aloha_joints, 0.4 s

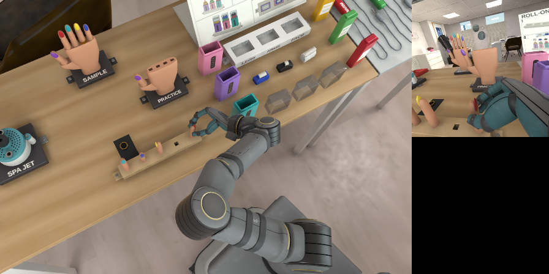R joints -42 63 -77 135 135 93 -56, 471 -41 73, 34 74 -58, 91 -41 0, 12, tips 13 25 104, 18 49 105, 3 50 105. Torso joints 494. Base. Camera 177 239 1061, 24 -27 -93, -69 -73 3
[-0.737, 1.105, -1.352, 2.348, 2.355, 1.621, -0.971, 0.15, 0.013, 0.025, 0.104, 0.018, 0.049, 0.105, 0.003, 0.050, 0.105, 0.494, 0.000, 0.000, 0.000]

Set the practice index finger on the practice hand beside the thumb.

[-0.877, 1.066, -1.506, 2.379, 2.318, 1.510, -0.825, 0.00, 0.013, 0.029, 0.104, 0.017, 0.046, 0.105, 0.003, 0.049, 0.104, 0.494, 0.000, 0.000, 0.000]
